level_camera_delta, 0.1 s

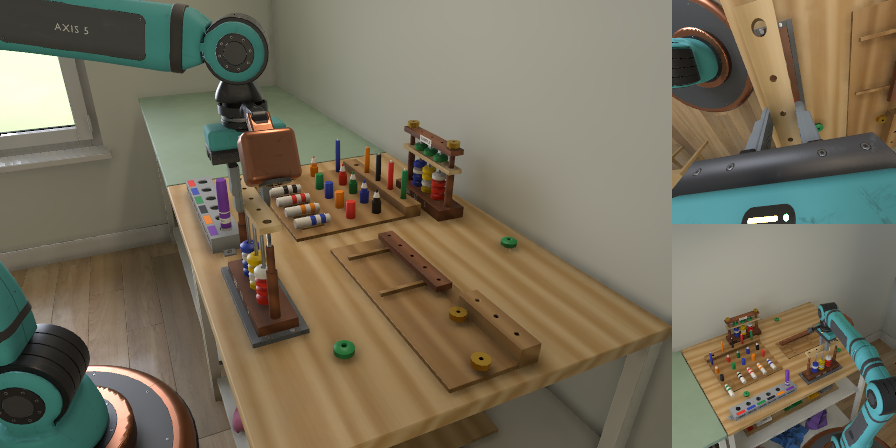R -133 311 700, 0 100 0, 92 0 39, 31. Base. Camera 1258, -1 45 89, 100 1 0

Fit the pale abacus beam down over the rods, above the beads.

R501504499500499500469 B500500500
